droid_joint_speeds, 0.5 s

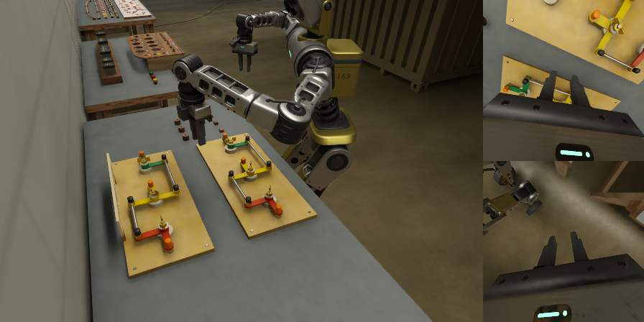R joints 129 89 -119 137 -82 96 -18, 280 -321 961, 0 0 -100, 91 -41 0, 28. L joints 80 70 -62 99 -88 110 -117, 410 378 1003, -4 -3 -100, -56 83 -1, 28. Torso joints 375. Base. Camera 270 1192 1496, 2 -82 -58, -100 -1 -1

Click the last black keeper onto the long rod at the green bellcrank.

[0.00, 0.00, 0.00, 0.00, 0.00, 0.00, 0.00, 0.75, 0.02, -0.07, 0.00, -0.26, -0.15, -0.02, -0.23, 0.75, -0.001, 0.000, 0.000, 0.000]
